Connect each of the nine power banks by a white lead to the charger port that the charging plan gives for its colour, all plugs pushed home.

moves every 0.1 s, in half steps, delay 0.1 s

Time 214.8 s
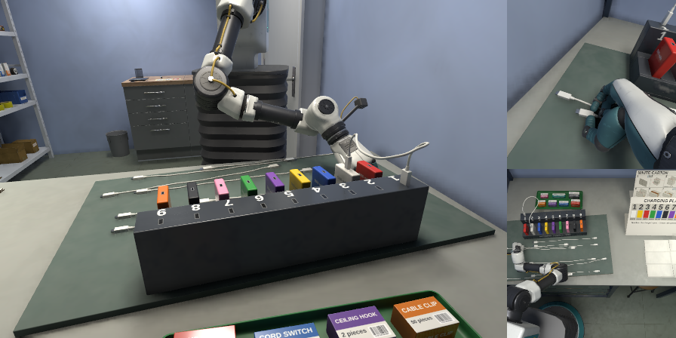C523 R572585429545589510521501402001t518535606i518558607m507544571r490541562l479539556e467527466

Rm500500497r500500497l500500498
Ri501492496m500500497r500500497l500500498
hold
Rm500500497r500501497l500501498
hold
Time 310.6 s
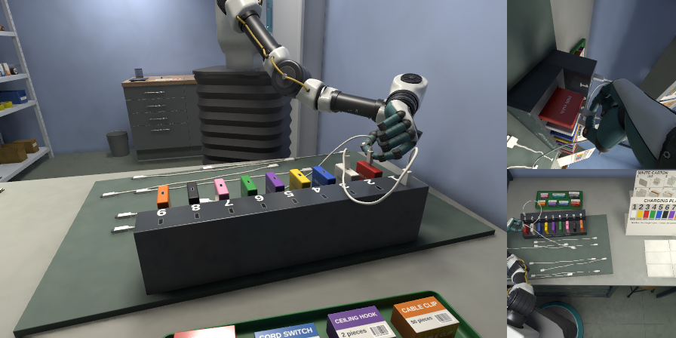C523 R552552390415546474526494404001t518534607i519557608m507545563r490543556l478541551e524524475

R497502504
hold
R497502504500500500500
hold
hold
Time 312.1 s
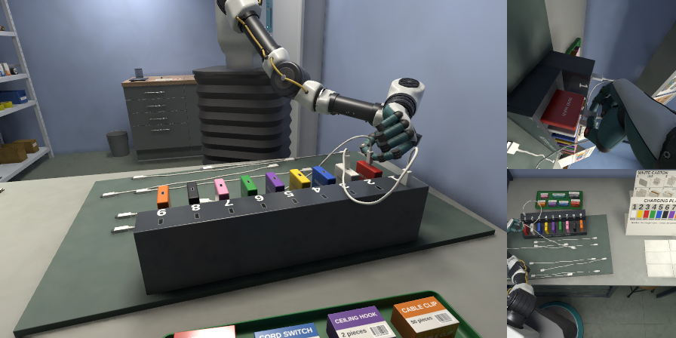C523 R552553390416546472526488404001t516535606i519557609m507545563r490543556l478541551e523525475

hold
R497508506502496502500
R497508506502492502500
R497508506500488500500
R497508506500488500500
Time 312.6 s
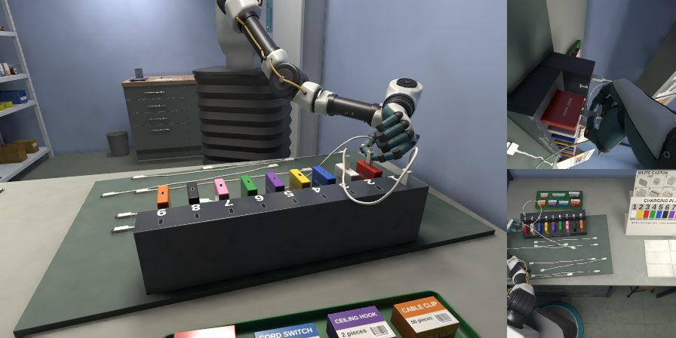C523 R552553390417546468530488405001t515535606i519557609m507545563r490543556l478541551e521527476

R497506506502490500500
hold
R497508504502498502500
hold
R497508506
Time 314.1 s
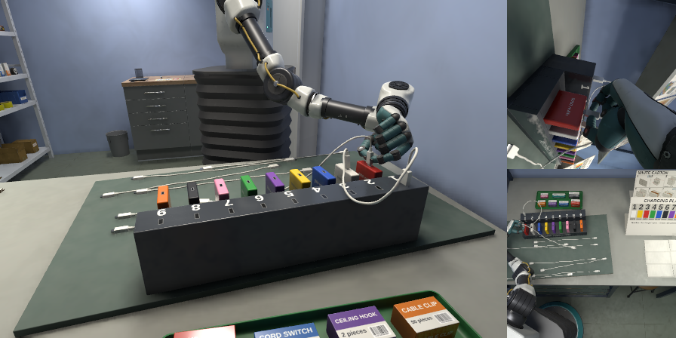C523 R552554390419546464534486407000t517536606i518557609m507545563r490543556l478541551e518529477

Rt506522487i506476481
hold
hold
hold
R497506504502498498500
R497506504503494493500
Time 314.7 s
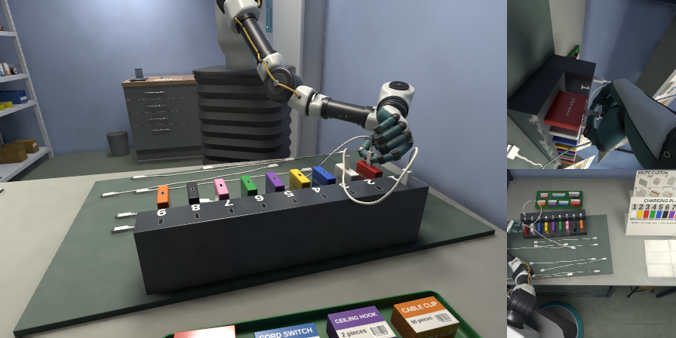C523 R552554390419546464534486407000t517536606i518557609m507545563r490543556l478541551e518529477

R497506504503492493500
hold
R499506504501502504500
R501508504497512514500
R503508505497514518500
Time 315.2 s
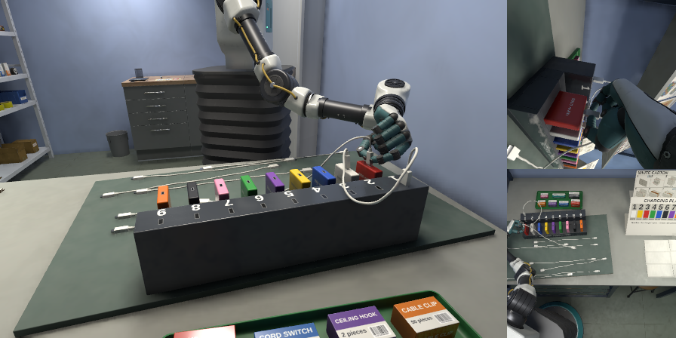C523 R552554390419546464534487407000t517536606i518557609m507545563r490543556l478541551e518529477

R503506505497510514500
R499506504499502504500
R497506504503494494500
R495504503503490493500
R495504503503494494500
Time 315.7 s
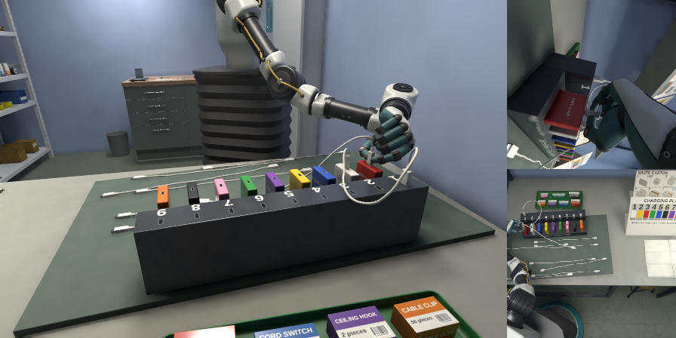C523 R552554390418545464533487407000t517535606i518557609m507545563r490543556l478541551e519528477

R497506504
hold
Rt506522488i506477480
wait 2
R500498502
R499498504t505517492i505481486
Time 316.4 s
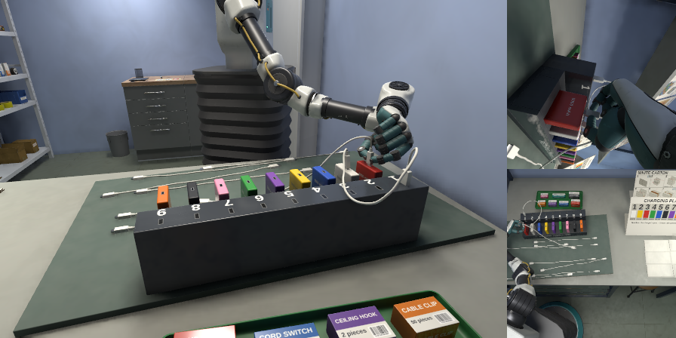C523 R552554390419546464534487407000t517536606i518557609m507545563r490543556l478541551e518529477

Rt502506498i502493496
Rt500499500i500501500
Rt500496501i500503500
Rt500494501i499505500
Rt501494501i499507499m500499505r500498503l500500503
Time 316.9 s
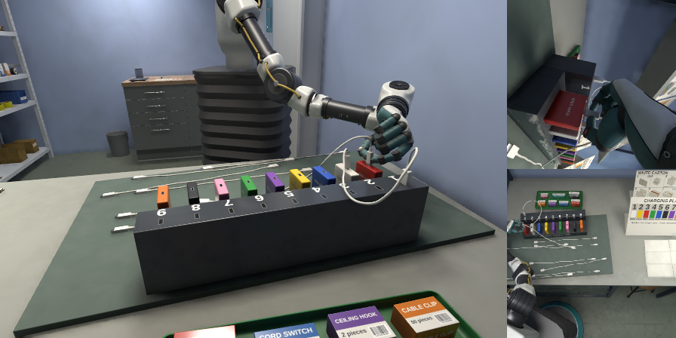C523 R552554390419546464534487407004t517533607i518559609m507545563r490543556l478541551e518529477

Rt500497500i499505499m500498507r500499503l500499503
Rt501501499i500502499m500499509r500498507l501498506
Rr500500504l500499504
Ri500499500m500501504r500500504l500500503
Rm500500503r500500502l500500502
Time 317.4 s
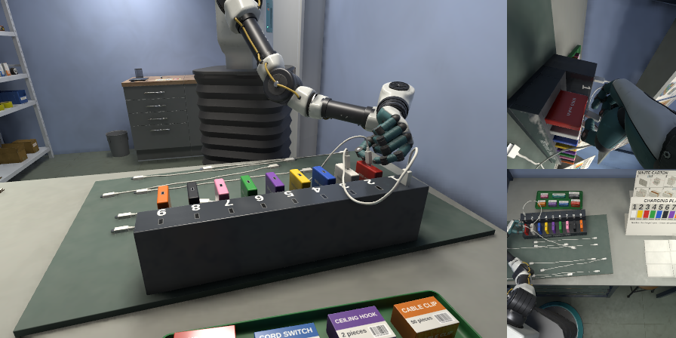C523 R552554390419546464534487407008t518530606i518564608m507543572r490541562l478540557e518529477

Rr500500502
hold
Rr500500502l500500501
Rr500499501
Rr500499501
hold
Rl501499501
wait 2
R493484503
R489472504498500500500
R489466504
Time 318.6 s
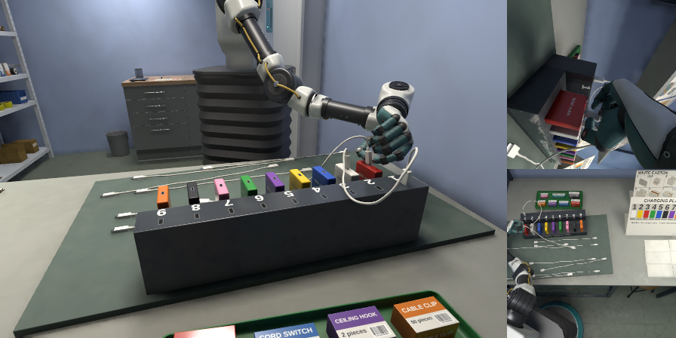C523 R551553390419546464534487407007t518531606i518564608m507543574r490540566l479539560e517529476

R493470503
R496478501
hold
hold
R499496504
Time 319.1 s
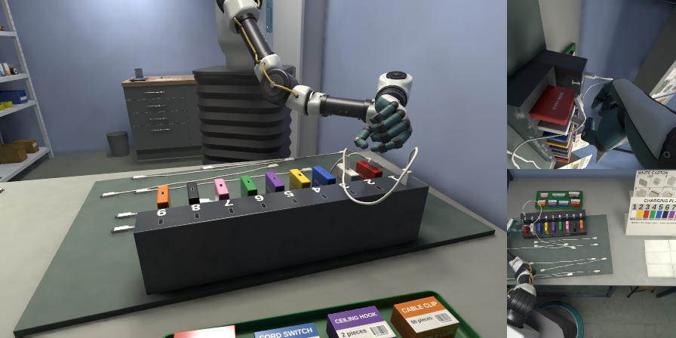C523 R550548390419546464534487407007t518531606i518564608m507543574r490540566l479539560e516530476

hold
hold
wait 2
Rt500505501i501495500
hold
Rt500504500i501495500
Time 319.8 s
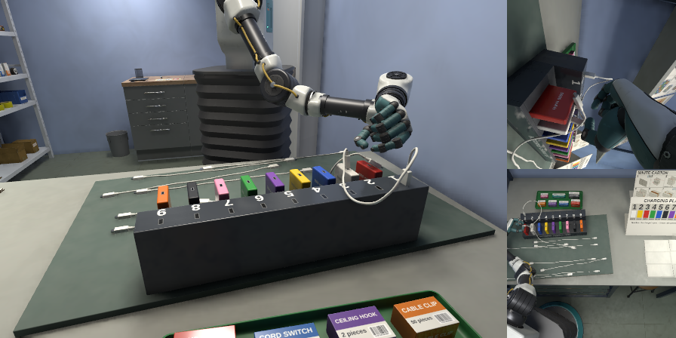C523 R550548391419545464534487407004t518533607i518562608m507543574r490540566l479539560e516530476

Ri501495500
R498496502i500495500
Rt500496500i500495500
Ri500495499
Rt500501499i500498498m499501499l500500499
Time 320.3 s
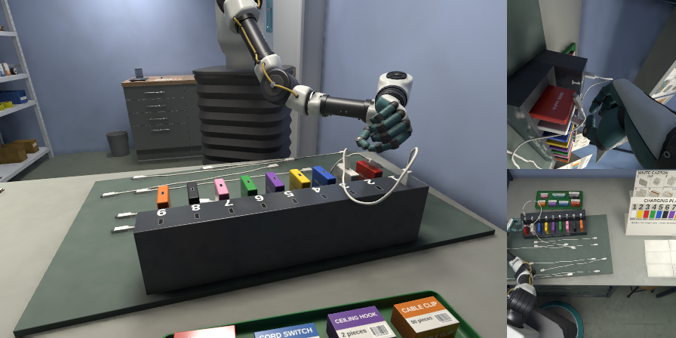C523 R550548391419545464534487407000t518534606i519554608m507543574r490540566l479539560e516530476

R500498502t500504500i501497500m499501500l500501500
R500504502i500498500
R502506500t500504501m500500501
R504506499t500504500
R504506499t500504500l500499500
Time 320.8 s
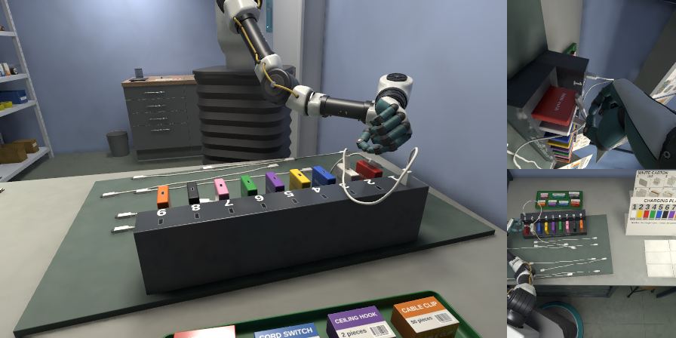C523 R550550390419545464534487407000t518537607i519551608m506544574r490540566l479540560e517529476

R502506500t500505500
R500504500t500501499i500498499
R500502500t500502498i501497498m500500497r500500498l501500498
R500502502r500500497l501500497
Rm500500497r500500497
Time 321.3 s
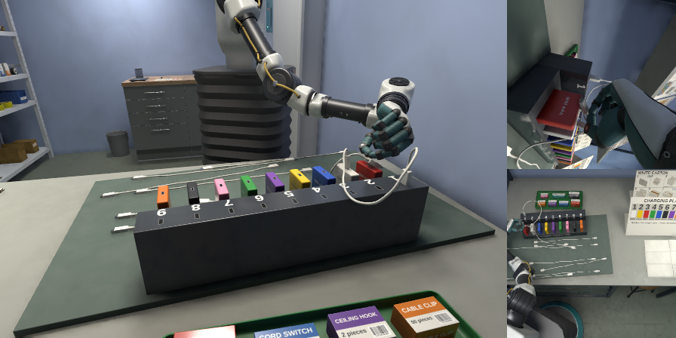C523 R551552389419545464534487407000t517540606i519551608m506544573r490540565l479539559e518529476

Rm500500497r500500497l500501498
Rm500500497r500501498l500501498
hold
Rr500501499
hold
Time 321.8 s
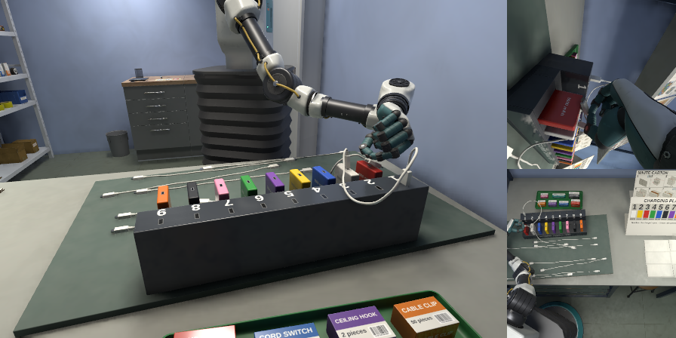C523 R551552389419545464534487407000t517540606i520551607m506544569r490541561l479540555e518529476

R498486502500500498500
R498478502503500494500i500498499
R498478502507502485500t500499500i499502500m500500501r500500501l500500501
R498486502511502476500t500493500i499509500m500500502r500500502l500500502
R498490500516502468500t500490500i498513500
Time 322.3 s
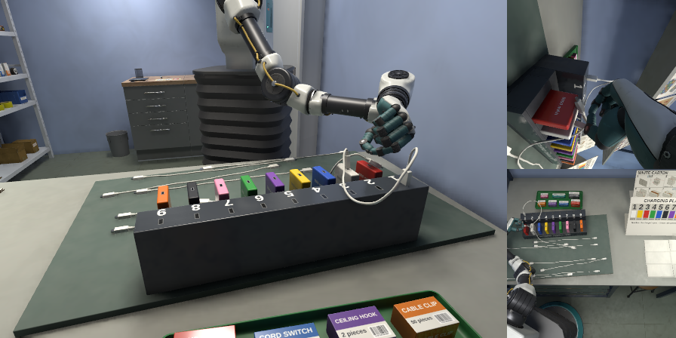C523 R551550389423555466532487406000t517538606i519553607m506544569r490541562l479540556e516529475

R498490500516500466500t500491501i498512501m500500502r500500502l500500502
R498490500517500464500t500495500m500500502r500500502l500500502
R498492502517502463500t500498500m500500502
R496492501519502463500i500500499m500500502r500500502
R496490499519502465500i500499499m500500502
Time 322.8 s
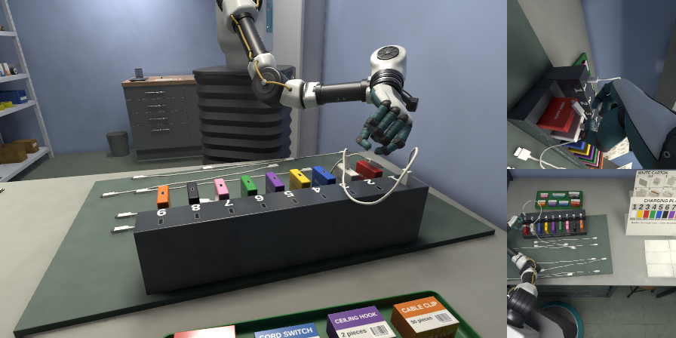C523 R552550389444580477528492404010t517529606i517565608m506543572r490541565l478540559e508528469

R496492499519502465500m500500502r500499501l501499501
R496492499517502464500
R496494499516500468500
R498494500513500474500
R498494502510502479500
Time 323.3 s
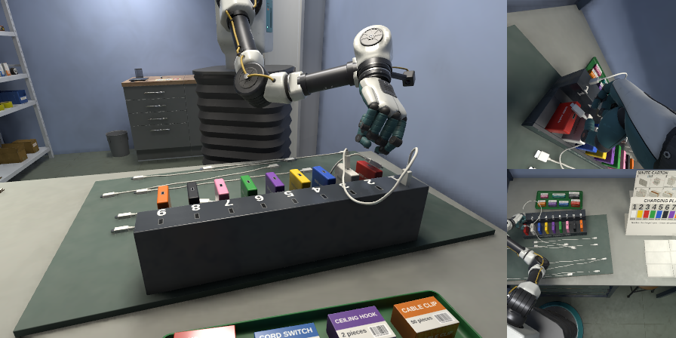C523 R552549389468594490526499403010t517529606i518565607m506543574r490540566l479539560e496525461

R500494502507502485500
R500494502504500491500
hold
hold
hold
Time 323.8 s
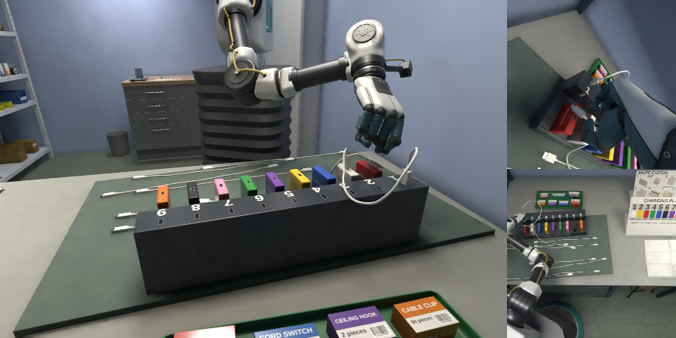C523 R552549389475597493526500403010t517529606i518565607m506543574r490540566l479539560e492523458

R500500502501504496500i500501500
R498504500502510488500
R498506500501516482500
R498508500502518478500
R498512500502522476500
R496514497503522474500
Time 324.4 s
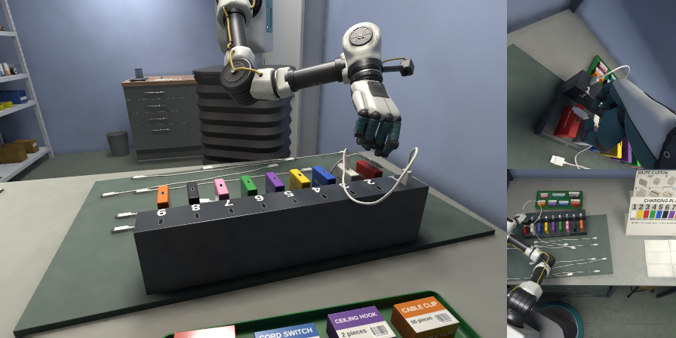C523 R553552389488599497515499401010t517529606i518566608m506543574r490540566l479539560e488522457

R498514500500520478500
R498516502501514482500
R500516502500508490500
R500514502
R500510502
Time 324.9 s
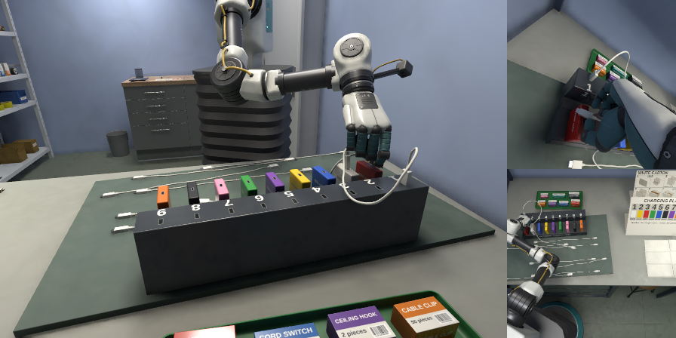C523 R553556388503600499501498400010t517529606i518566608m506543574r490540566l479539560e483523457

R500506502
hold
hold
hold
hold
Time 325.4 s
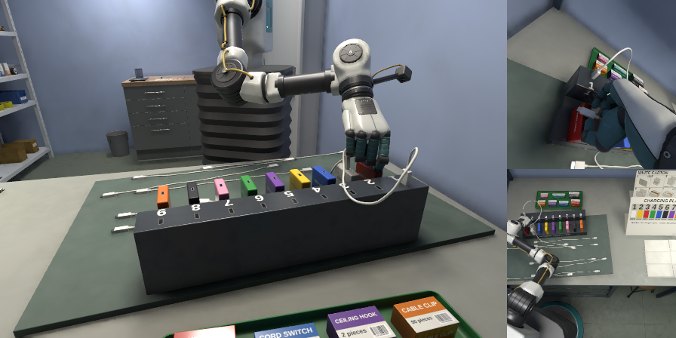C523 R553558388502600498501498400010t517529606i518566608m506543574r490540566l479539560e483523458

hold
R502498502
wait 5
Rt500502500i500498500
R502496502t501508497i501493497m500500498r500500498l500501498
Rt500503499i500497499m500500499r499500500l500501500
